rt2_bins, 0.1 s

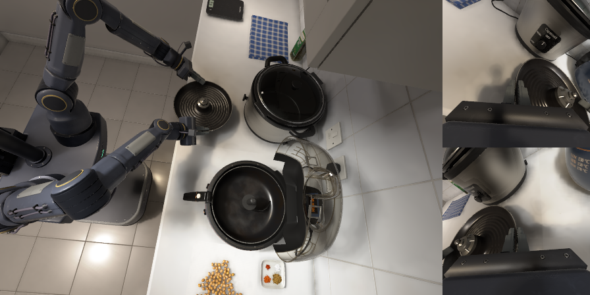R 604 190 70, 72 39 -57, 17 -90 -41, 6. L 556 443 72, 82 -10 -57, 17 -90 41, 6. Camera 601 -191 880, 9 36 -93, 99 10 13

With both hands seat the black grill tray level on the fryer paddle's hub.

0 129 120 134 128 128 128 255 129 120 134 128 128 128 255
